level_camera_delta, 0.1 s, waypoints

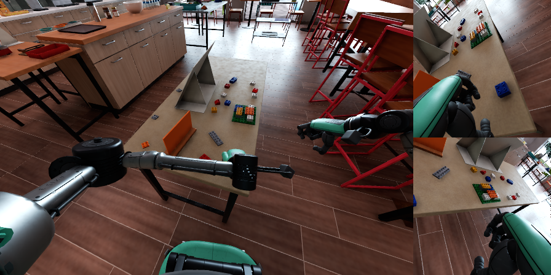R 356 409 317, -1 100 0, -40 -1 92, 24, tips 16 20 106, 16 74 108, 6 43 74, -10 40 66, -21 39 59. L 98 469 245, 0 100 -1, -7 -1 -100, 24, tips 16 -20 106, 16 -74 107, 6 -44 74, -10 -40 66, -22 -39 60. Base. Head 7 40. Camera 1264, -2 75 66, 100 2 0

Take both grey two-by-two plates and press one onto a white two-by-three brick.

R499499499500500499499t500500500i500500500m500500501r500500500l500500500 L499499500500501500499t500500500i500500500m500500500r500500499l501500499 B493631404 E496497
